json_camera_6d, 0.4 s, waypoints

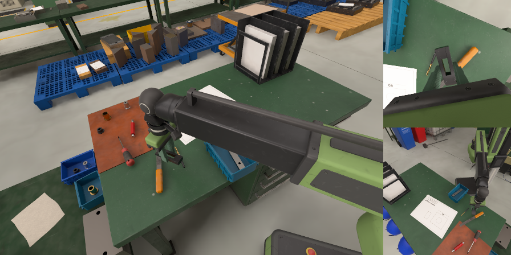R -88 101 691, 7 68 73, -49 66 -56, 32. Camera 678, -8 -68 -73
{"arm": {"position": [-0.088, 0.101, 0.691], "rotation": [0.868, 0.319, -0.382, -0.492, 0.665, -0.562], "gripper": 0.032}}

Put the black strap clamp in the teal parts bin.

{"arm": {"position": [0.090, 0.054, 0.716], "rotation": [0.516, 0.597, -0.614, -0.852, 0.428, -0.300], "gripper": 0.000}}
